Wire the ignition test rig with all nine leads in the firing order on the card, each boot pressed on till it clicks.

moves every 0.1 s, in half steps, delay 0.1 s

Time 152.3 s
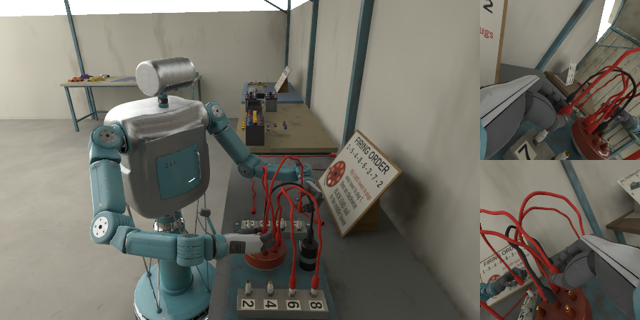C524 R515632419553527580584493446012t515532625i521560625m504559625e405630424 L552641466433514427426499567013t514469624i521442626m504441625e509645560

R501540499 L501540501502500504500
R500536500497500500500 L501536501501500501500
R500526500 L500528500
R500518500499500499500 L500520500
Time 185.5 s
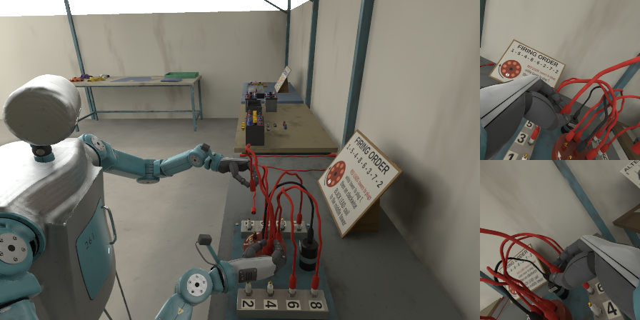C524 R516626394537513592593501462012t515534624i521561625m504562625e432637304 L508618461545536418411507454011t514468624i520441625m504442624e402631514

R500560500e474528516 L516540468t502481494m501504499
R500536500e485516510 L520528461
R500516500 L521520457
L521520457
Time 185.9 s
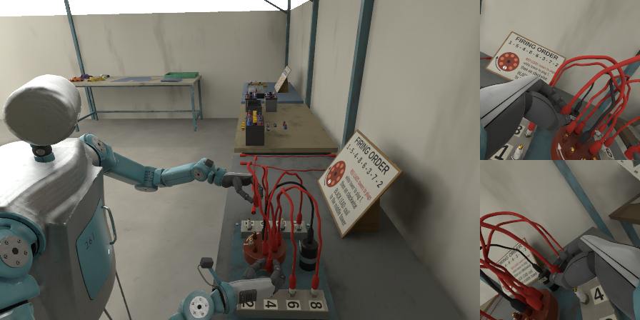C524 R516638394537513592593501462012t515534624i521561625m504562625e428641306 L511626454545536418411507454012t514468624i520441625m505441625e405636507

L523518458
L520516461
L515512470
L511508480
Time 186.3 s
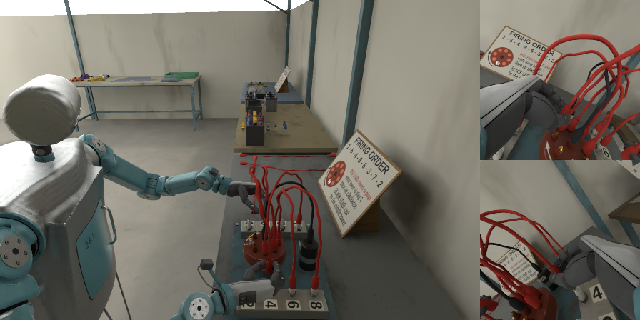C524 R516638394538513592592501462012t515534624i521561625m504562625e428641306 L516630445545536418411507454012t514468624i520441625m505441625e410640500

L505504491
L501502496
hold
hold
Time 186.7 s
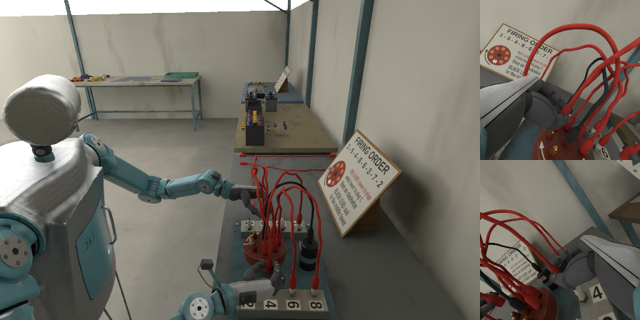C524 R516638394538513592593501462012t515534624i521561625m504562625e428641306 L517630443545536418411507454012t514468624i520441625m505441625e410640499

R501510499499500501500 L500510503504500507500
R503524500496500502500 L502522504507498515500
R503536503 L503532503509498517500
R502540504497500500500 L501538501507500515500
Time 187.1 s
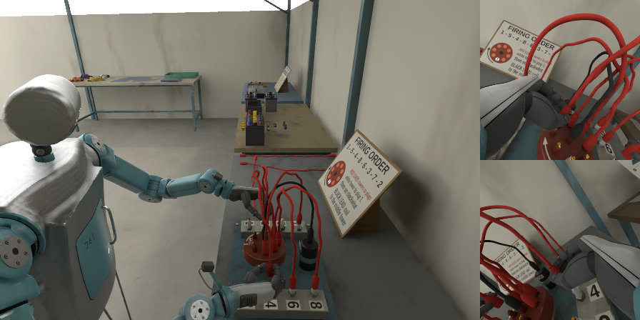C524 R517642394537515592593501462012t515534624i521561625m504562625e427643307 L517635444542543420411501454012t514468624i520441625m505441625e411639499

R500536500 L500536500506500511500t504481494m500505498
R500528500499500499500 L500526500
R500520500 L500518500501500499500
R500512500 L500514500
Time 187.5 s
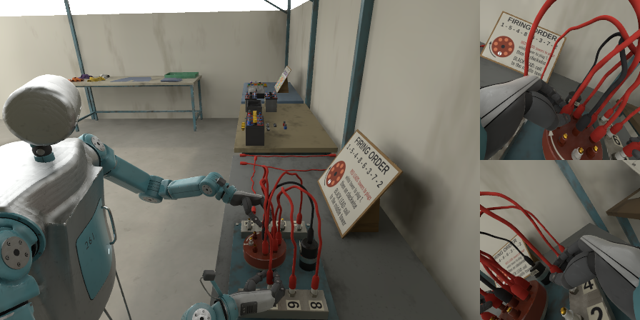C524 R517648394537516591593500462012t515534624i521561625m504562625e425645310 L517641444540547421411499454012t515468624i520441625m505442625e411640498

R500506500
Lt502481493i500514494
hold
hold
